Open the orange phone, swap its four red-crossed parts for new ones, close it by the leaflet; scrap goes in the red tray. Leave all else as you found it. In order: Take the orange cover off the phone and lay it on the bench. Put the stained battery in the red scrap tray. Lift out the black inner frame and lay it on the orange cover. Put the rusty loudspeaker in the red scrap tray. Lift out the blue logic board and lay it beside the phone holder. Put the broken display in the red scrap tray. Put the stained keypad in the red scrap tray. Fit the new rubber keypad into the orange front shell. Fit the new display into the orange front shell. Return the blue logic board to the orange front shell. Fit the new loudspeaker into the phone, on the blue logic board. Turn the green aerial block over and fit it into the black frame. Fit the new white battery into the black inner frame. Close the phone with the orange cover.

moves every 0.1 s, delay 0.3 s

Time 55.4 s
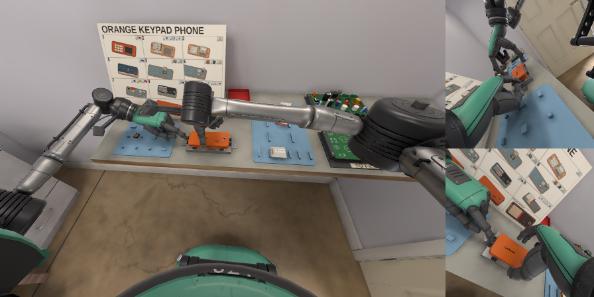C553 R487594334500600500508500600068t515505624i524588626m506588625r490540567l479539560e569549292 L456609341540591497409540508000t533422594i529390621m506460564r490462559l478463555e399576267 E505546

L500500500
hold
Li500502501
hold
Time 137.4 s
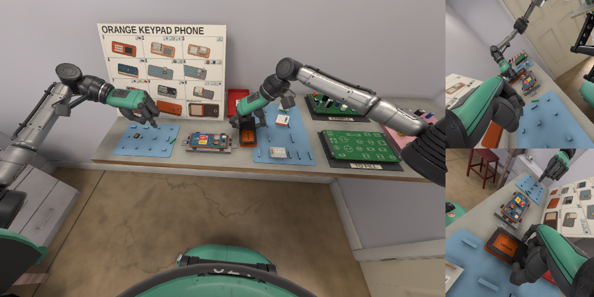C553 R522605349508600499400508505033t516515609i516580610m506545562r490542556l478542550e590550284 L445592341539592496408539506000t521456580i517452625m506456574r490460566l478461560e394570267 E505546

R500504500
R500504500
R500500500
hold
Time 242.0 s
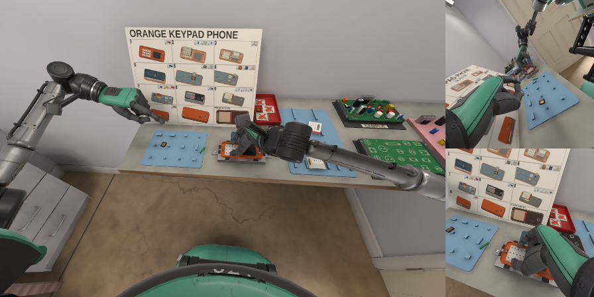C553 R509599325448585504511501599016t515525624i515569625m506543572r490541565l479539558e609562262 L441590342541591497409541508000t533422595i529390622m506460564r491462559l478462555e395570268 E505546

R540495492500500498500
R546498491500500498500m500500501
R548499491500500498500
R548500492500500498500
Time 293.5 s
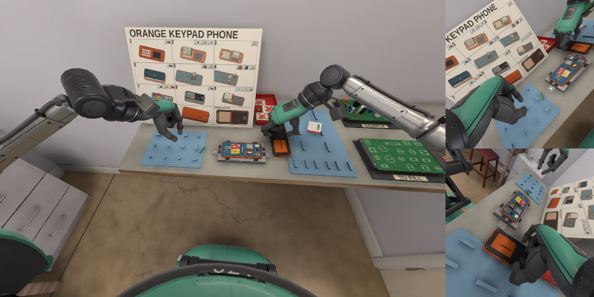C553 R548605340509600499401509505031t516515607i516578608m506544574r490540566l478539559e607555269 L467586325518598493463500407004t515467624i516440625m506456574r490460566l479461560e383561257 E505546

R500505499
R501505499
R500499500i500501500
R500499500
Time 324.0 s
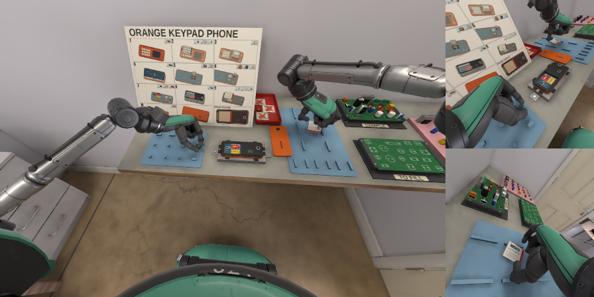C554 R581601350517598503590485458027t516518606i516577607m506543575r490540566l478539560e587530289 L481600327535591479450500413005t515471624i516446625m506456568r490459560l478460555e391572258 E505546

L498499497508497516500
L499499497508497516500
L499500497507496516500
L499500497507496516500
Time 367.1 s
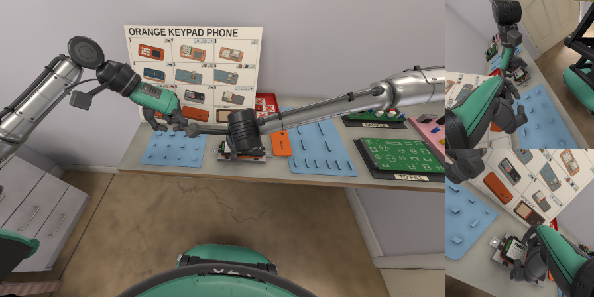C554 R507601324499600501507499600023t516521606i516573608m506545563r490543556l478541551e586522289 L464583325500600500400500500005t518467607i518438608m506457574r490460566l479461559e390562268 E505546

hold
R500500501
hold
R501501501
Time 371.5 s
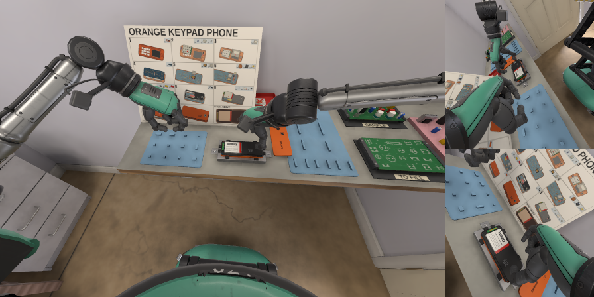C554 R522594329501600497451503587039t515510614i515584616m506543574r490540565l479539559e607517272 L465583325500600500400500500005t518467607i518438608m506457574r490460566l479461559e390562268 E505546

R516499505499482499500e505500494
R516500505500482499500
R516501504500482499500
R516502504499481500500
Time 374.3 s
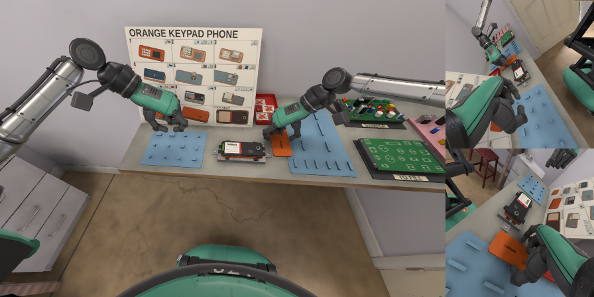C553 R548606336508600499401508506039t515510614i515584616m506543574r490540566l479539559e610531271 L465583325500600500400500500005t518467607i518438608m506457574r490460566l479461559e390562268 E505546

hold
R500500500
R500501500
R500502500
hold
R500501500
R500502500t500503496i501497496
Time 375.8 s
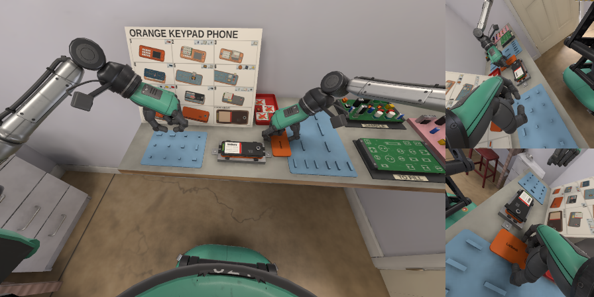C553 R548608337508600500401508506035t515512611i515581612m506543573r490540565l479539559e610532272 L465583325500600500400500500005t518467607i518438608m506457574r490460566l479461559e390562269 E505546

Rm500500497l500500498
hold
Rm500500497r500501498l500501498
hold
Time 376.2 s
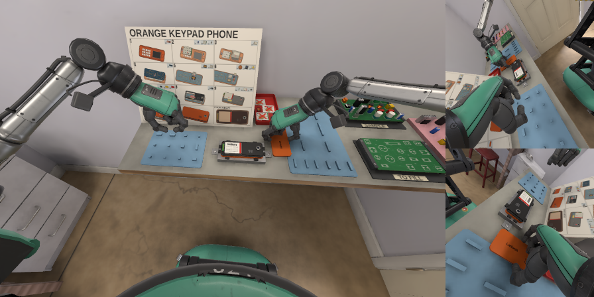C553 R548607337508600499401508506033t515513610i515580611m506543569r490540561l479539555e610532271 L465583325500600500400500500005t518467607i518438608m506457574r490460566l479461559e390562269 E505546

hold
R501500500m500501499r499501499l500501499
R500498499
R500496499500501500500
R500494499500502500500
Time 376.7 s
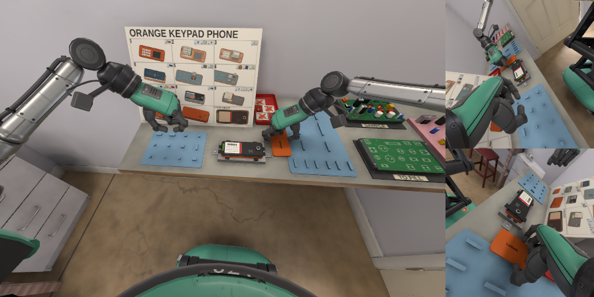C553 R548607337508600499401508506033t515513610i515580611m506543566r490541559l479540553e610532271 L465583325500600500400500500005t518467607i518438608m506457574r490460566l479461559e390562269 E505546

R498489499500504500500t501504499
R495483499500507500500t501505499i501496499m500500499r500501499
R491478497500511501500r500501498l500500499
R488477495500515501500m500501498
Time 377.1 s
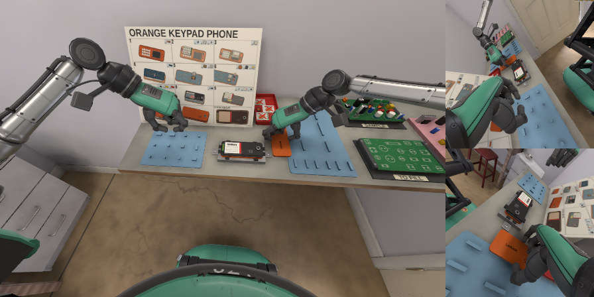C554 R548605336508600499401508508033t515514610i515579611m506544565r490542559l478541553e611531270 L464583325500600500400500500005t518467607i518438608m506457574r490460566l479461559e390562268 E505546

R487482495499517501500i500496499r500501498l500501499
R487490496499518501500e503488495
R487496496500519501500e502488496
R487498496500519501500i500498499l501500499e501490497
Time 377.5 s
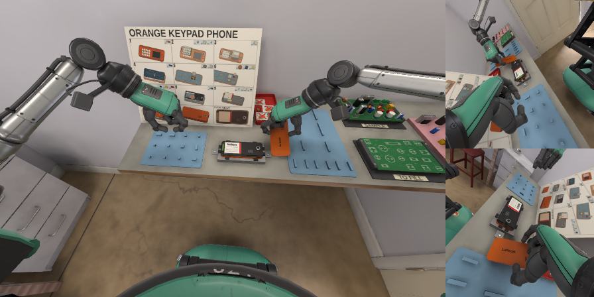C553 R544596335507600498404508526034t513513610i516579611m506545564r490542557l478541552e613526267 L464583325500600500400500500005t518467607i518438608m506457574r490460566l479461559e390562268 E505546

R487498495500518501500m500500499e500490498
R490499496500515501500t500499497i500500498m500498511r500497510l501497508e499490499
R495500498e499495500
R498500499t500498499
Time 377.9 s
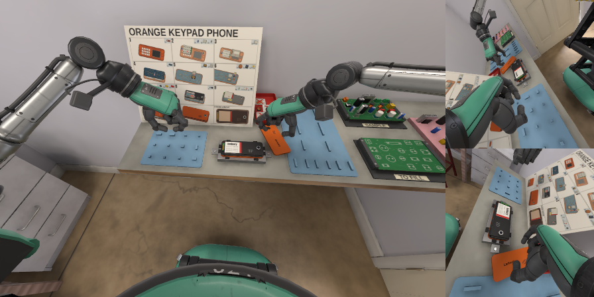C554 R539594333505600495414506551026t516519610i516575610m506545563r490543556l478542551e614521266 L465583325500600500400500500005t518467607i518438608m506457574r490460566l479461559e390562268 E505546

Rt500500499r500500502
Rl500500501
Ri500501500
Rt501498505i500505507m500500506
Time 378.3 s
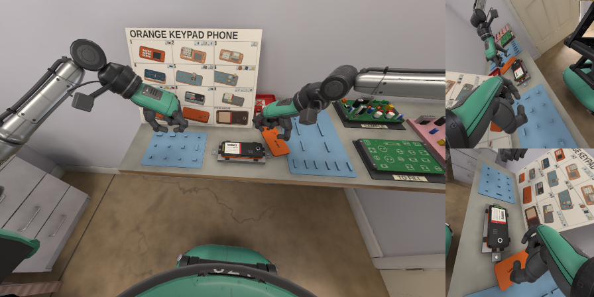C553 R536595332504600495420506559027t516518607i516575608m506543574r490540566l479539559e613520267 L465584325500600500400500500005t518467607i518438608m506457574r490460566l479461559e390562269 E505546

Rt502489514i501516515m499504524
Rt500480517i504526515m499535546 L500500500
Rt498475511i505524507m500559543
Rt499480503i506512501m501555524
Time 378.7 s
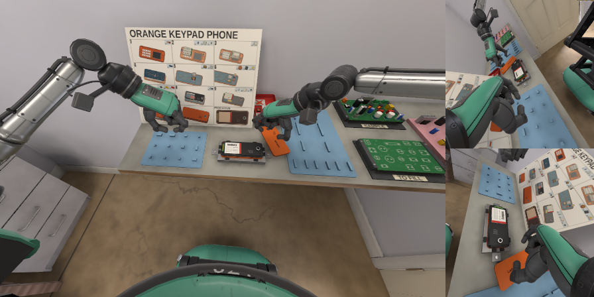C553 R536595332504600495420506559039t517512617i516587620m505544591r490540566l479539560e613520266 L465584325500600500400500500005t518467607i518438608m506457574r490460566l479461559e390562269 E505546

Rt500490499i504503500
Rt500496499i503501500m501512499
Ri501500500
hold
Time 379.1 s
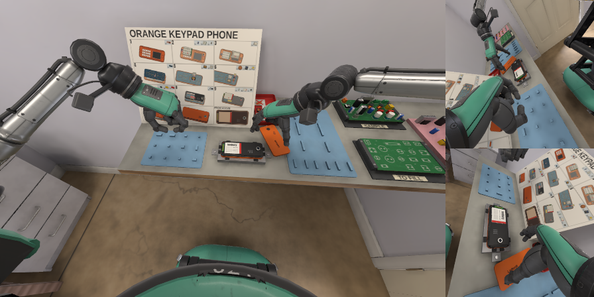C553 R536595332504600495420506559096t516489624i522605624m506602626r490540566l479539560e613520266 L465584325500600500400500500005t518467607i518438608m506457574r490460566l479461559e390562268 E505546

R500500500t499507501i500494501m500497500
R501501501500496500500t500511501i500488501m500491500
R502501502500492500500t500512501i500485501m500488500
R503501503500488500500t500511500i500489500m500488500
R504501504500485501500t500505500i500495500m500494500
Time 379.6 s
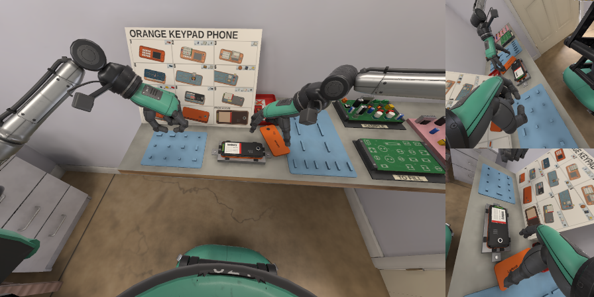C553 R537595332504600495419506559096t515492624i523602625m506604625r490540566l479539560e613521267 L465584325500600500400500500005t518467607i518438608m506457574r490460566l479461559e390562268 E505546

R504502505500483501500t500505500i500498500m500495500
R504502505500483500500t500504500i500498500m500499500
R504501505500483500500t500508500i500496500m500497500r500500498l500500498
R504501505500482501500t500501500i500499500m500499500r500500501l501500500e494506507
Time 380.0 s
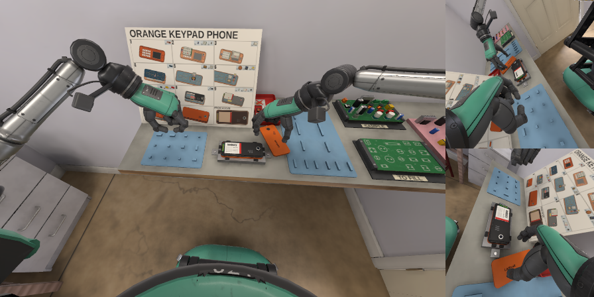C553 R538596334504600496409505542072t515504624i523589625m506592625r490540566l479539560e613525268 L465584325500600500400500500005t518467607i518438608m506457574r490460566l479461559e390562268 E505546

R504502505500482501500t500498500i500501500m500498500r500500501e492505509
R505502505501482500500r500500501l500500501e491505510
R504502505501482500500
R504501505500483500500m500499500
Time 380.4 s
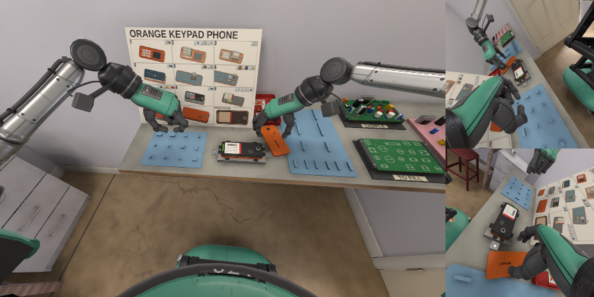C553 R540597337504600497401505513065t515508624i523586625m506589625r490540566l479539559e610528272 L465584326500600500400500500005t518467607i518438608m506457574r490460566l479461559e390562268 E505546

R504502504500484500500
R504502504500486500500
R503501503500490500500
R502500502500494500500
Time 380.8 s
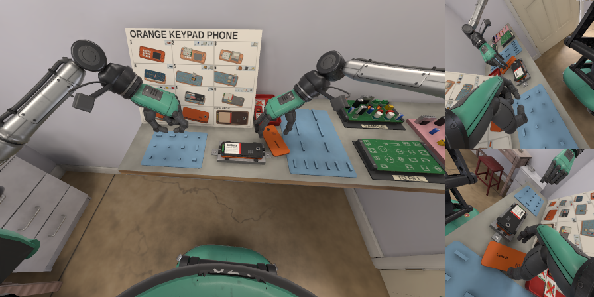C553 R542598338505600499401505490067t515506624i523587625m506588625r490540566l478539560e605531276 L465584325500600500400500500005t518467607i518438608m506457574r490460566l479461559e390562268 E505546

R501500501500497500500
R500500500500498500500
hold
hold
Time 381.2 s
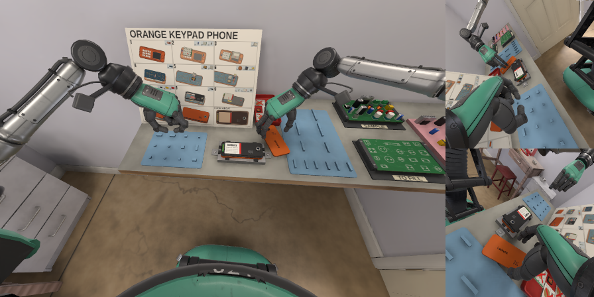C553 R543598340505600500403504477067t515506624i523587625m506588625r490540566l478539560e603532278 L465584325500600500400500500005t518467607i518438608m506457574r490460566l479461559e390562268 E505546

hold
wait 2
R500506500500500499500
R500513500
R501514500501501499500
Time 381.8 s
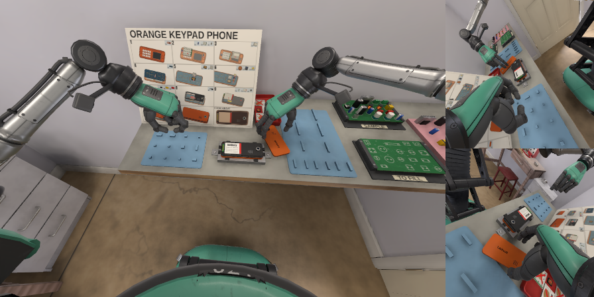C553 R543598340505600500403504476067t515506624i523587625m506588625r490540566l478539560e603532279 L465584325500600500400500500005t518467607i518438608m506457574r490460566l479461559e390562268 E505546

R501510501e499500501
R501505500
hold
hold
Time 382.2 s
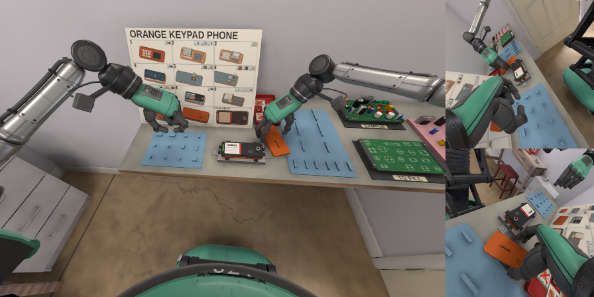C553 R543604340506600500403506477067t515506624i523587625m506588625r490540566l478539560e602534279 L465584325500600500400500500005t518467607i518438608m506457574r490460566l479461559e390562268 E505546

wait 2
R500501500499500500500
R499502500499499500500
R499503500
R500503500
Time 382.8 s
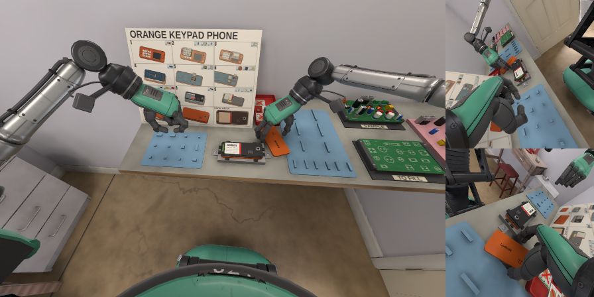C553 R543604340506600500403506477067t515506624i523587625m506588625r490540566l478539560e602534279 L465584325500600500400500500005t518467607i518438608m506457574r490460566l479461559e390562268 E505546

R500504500
R500499500
hold
hold
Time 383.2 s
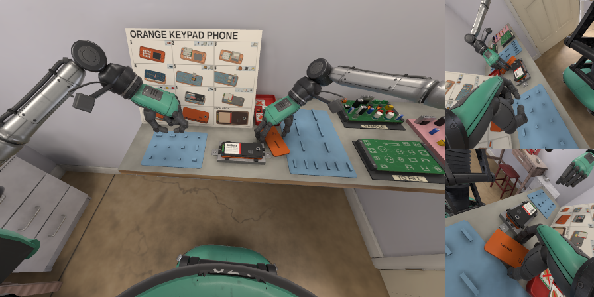C553 R543605340506600500403506476067t515506624i523587625m506588625r490540566l478539560e602534280 L465584326500600500400500500005t518467607i518438608m506457574r490460566l479461559e390562269 E505546

hold
hold
hold
R500501499
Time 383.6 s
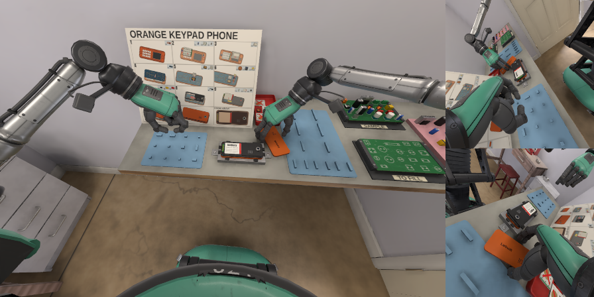C553 R543605340506600499403506476067t515506624i523587625m506588625r490540566l478539560e602534280 L465584326500600500400500500005t518467607i518438608m506457574r490460566l479461559e390562269 E505546

R500502499
R501504499500501500500
R500500500500500500500
hold
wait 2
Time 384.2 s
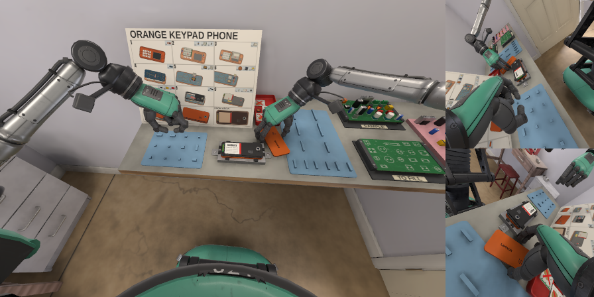C553 R543605340506600500403505477067t515506624i523587625m506587625r490540566l478539560e602534280 L465584326500600500400500500005t518467607i518438608m506457574r490460566l479461559e390562269 E505546

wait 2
R501500499500501500500
R501501499
Rm500500501
R500502500
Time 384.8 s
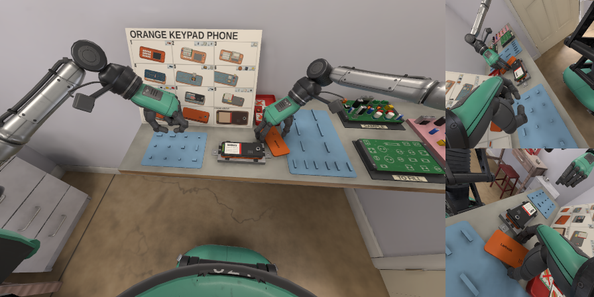C553 R543605340506600500403505476067t515506624i523587625m506588625r490540566l478539560e602534279 L465584326500600500400500500005t518467607i518438608m506457574r490460566l479461559e390562269 E505546

Rt500504500i500496500m500496500
Rt500510500i500490500m500491500
Rt500512500i500489500m500488500
Rt500504500i500499500m500497500
R501502500t500509500i500498500m500499500r500500497l501501498
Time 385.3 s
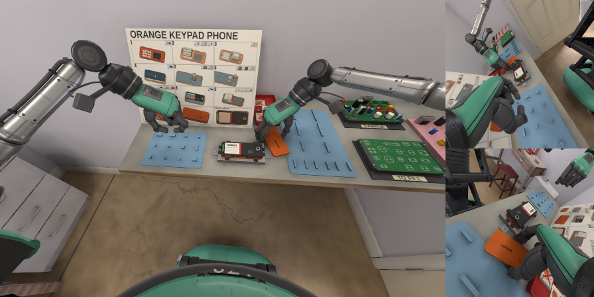C553 R543605340505600500403505477064t515508624i523585625m506587625r490540566l478539560e602535279 L465584326500600500400500500005t518467607i518438608m506457574r490460566l479461559e390562269 E505546

Rt501515498i500496499m500497499
Ri500494499r500500497l501501497
Rt501515498i499492499m500492499r500500497
R500503499i499491500l500500498
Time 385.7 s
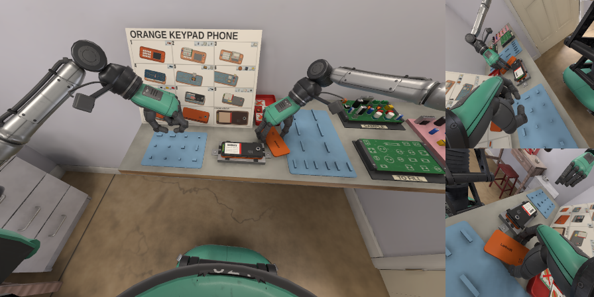C553 R543605340506600500403505477054t515512625i524581625m506582625r490540564l479540558e602535279 L465584326500600500400500500005t518467607i518438608m506457574r490460566l479461559e390562269 E505546

Rr500500497l500500498
Rl500500498
R501503500r500501497l500501498
hold
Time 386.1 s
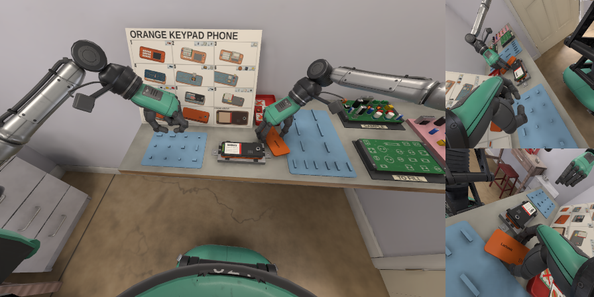C553 R543605340506600500403506477052t515513624i523580625m507581625r490540561l479540556e602535279 L465584326500600500400500500005t518467607i518438608m506457574r490460566l479461559e390562269 E505546

Rr500501497l500501498
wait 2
R501499499r500501499l500501498
R501496499
R501494500500500500500
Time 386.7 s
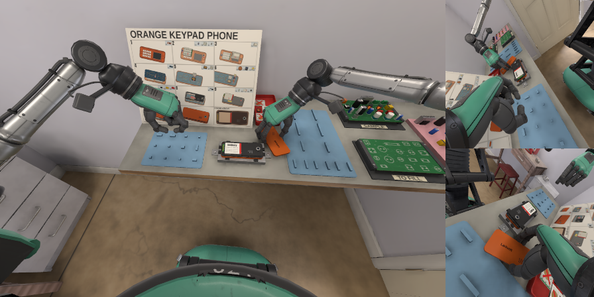C553 R543605340506600500403506477052t515513624i523580626m507581625r490541557l478541552e602535279 L465584326500600500400500500005t518467607i518438608m506457574r490460566l479461559e390562269 E505546

R500495500t501514498i500492499m500492499r500501499
R500496500
Rt501515498
hold
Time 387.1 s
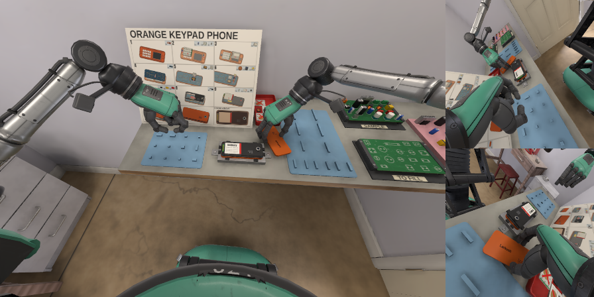C553 R543603340506600500403506477046t515517624i523577626m507578625r490542556l478542551e602534279 L465584325500600500400500500005t518467607i518438608m506457574r490460566l479461559e390562268 E505546

R500499500
Rt501514498i499494499
Rt501513498m499494499
Rt501512498i499495499m499495499
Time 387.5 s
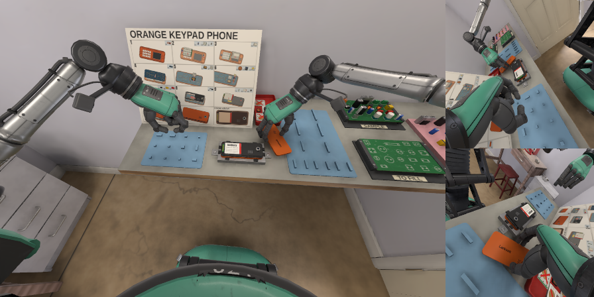C553 R543603340506600500403506477045t515517624i524576625m507577625r490543555l478542550e602534279 L465584325500600500400500500005t518467607i518438608m506457574r490460566l479461559e390562268 E505546

Rt502511498
hold
Rt502513498
Rt501516498i500494500m500494499
R498501499t501516497
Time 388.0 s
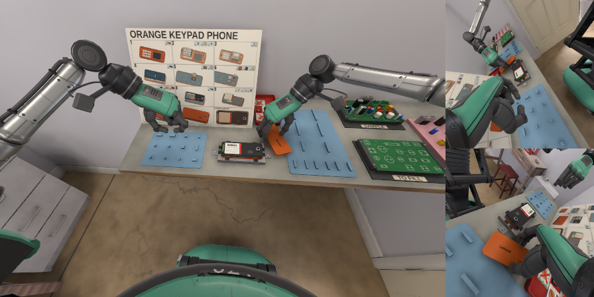C553 R543603340506600500403506477045t515516624i523576625m506577625r490543555l478542550e602534279 L465584325500600500400500500005t518467607i518438608m506457574r490460566l479461559e390562268 E505546

R497503499t501516497i499493499m500493498
R498505499t501514498
R499505500t501512498i499494499m500494499
Rt501512498m500495499
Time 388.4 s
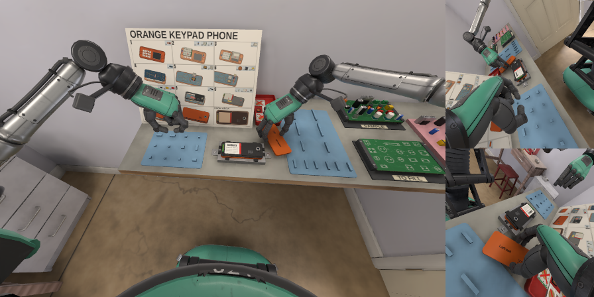C553 R543603340506600500403506477045t515517624i524577626m506577625r490543555l478542550e602534279 L465584326500600500400500500005t518467607i518438608m506457574r490460566l479461559e390562268 E505546

Ri500495499
hold
Rt501513498
Rt501510499i499496500
